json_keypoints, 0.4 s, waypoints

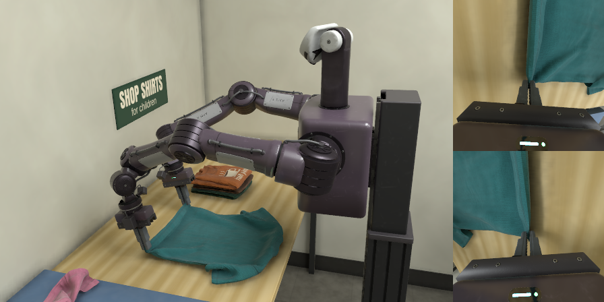R 580 -152 822, -26 0 -97, 97 0 -26, 5. L 582 151 823, -25 0 -97, -97 1 25, 3. Base. Camera -35 1148 1539, 31 -89 -35, -95 -31 -4
{"right": {"points": [610.9, -151.8, 938.1, 567.8, -152.1, 825.4, 592.3, -152.1, 818.9]}, "left": {"points": [612.2, 150.7, 939.7, 571.0, 150.8, 826.4, 593.6, 150.6, 820.5]}, "base": [0.0, 0.0, 0.000]}

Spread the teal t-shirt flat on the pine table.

{"right": {"points": [615.0, -151.6, 929.6, 571.5, -151.9, 816.9, 597.6, -151.9, 810.1]}, "left": {"points": [617.9, 149.8, 930.2, 577.3, 150.0, 816.9, 596.6, 149.8, 811.7]}, "base": [0.1, 0.0, 0.000]}
